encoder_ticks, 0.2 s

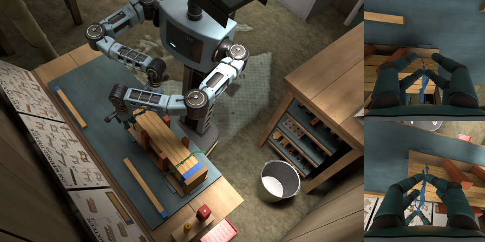R joints 83 20 -92 122 74 -91 13, 333 1 220, 14 0 -99, 1 100 0, 1, tips 19 -9 132, 19 8 130, -19 33 132, -19 -18 131. L joints 86 7 -94 74 -92 85 -32, 487 -29 209, -1 0 -100, -16 -99 0, 26, tips 18 21 131, 19 -21 131, -19 -8 127, -19 8 127. Torso joints 831. Base. Camera 899 541 1414, -42 -27 -87, -62 79 5
2993,2274,997,3437,2887,1011,2198,1,19,-9,132,19,8,130,-19,33,132,-19,-18,131,3032,2123,977,2889,1007,3014,1689,26,18,21,131,19,-21,131,-19,-8,127,-19,8,127,831,0,0,2048

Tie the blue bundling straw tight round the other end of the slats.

2985,2271,1003,3425,2906,1008,2211,0,19,-4,130,19,-1,126,-19,34,132,-19,-18,132,3033,2125,975,2897,1000,3007,1696,25,18,21,131,19,-21,131,-19,4,121,-19,-4,121,831,0,0,2048
